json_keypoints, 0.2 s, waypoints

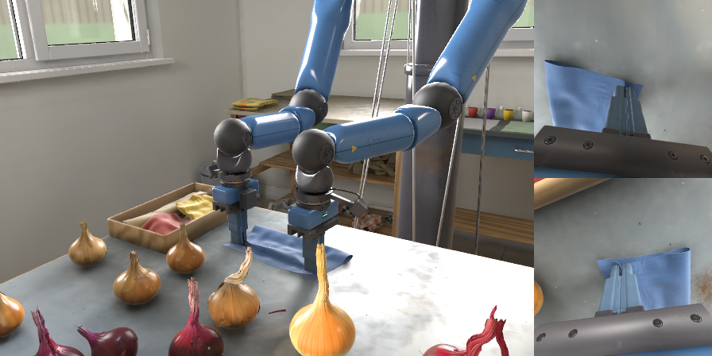R 570 -183 18, 0 0 -100, -100 7 0, 2. L 589 19 19, 0 0 -100, 100 -7 0, 2. Base. Camera 1262 435 452, -75 -58 -31, -60 80 -3
{"right": {"points": [569.9, -183.3, 137.7, 580.9, -183.8, 17.7, 558.9, -182.1, 17.7]}, "left": {"points": [587.9, 19.1, 139.3, 599.3, 18.1, 19.4, 577.7, 19.6, 19.3]}, "base": [0.0, 0.0, 0.000]}

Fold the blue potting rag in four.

{"right": {"points": [574.3, -184.5, 136.6, 593.5, -185.2, 16.6, 555.2, -182.3, 16.6]}, "left": {"points": [590.9, 19.5, 138.7, 610.9, 17.9, 18.9, 574.0, 20.4, 18.5]}, "base": [0.0, -0.4, 0.000]}
